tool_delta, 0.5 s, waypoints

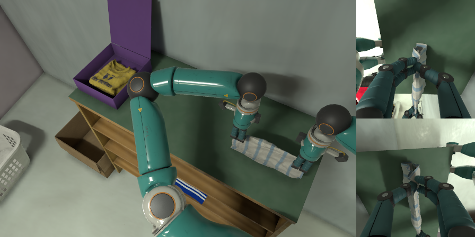R 324 788 351, -1 100 1, -54 0 -84, 0, tips 0 -5 143, 12 6 144, -12 7 145. L 159 781 450, 2 100 0, 54 -1 84, 0, tips 0 4 142, 12 -5 144, -12 -5 144. Base. Camera 1758, -5 83 55, 100 6 0

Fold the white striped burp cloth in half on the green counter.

R500498503t500522486i500483491m500482491 L500502503500500500501t500479486i500517491m500517491 B500500500
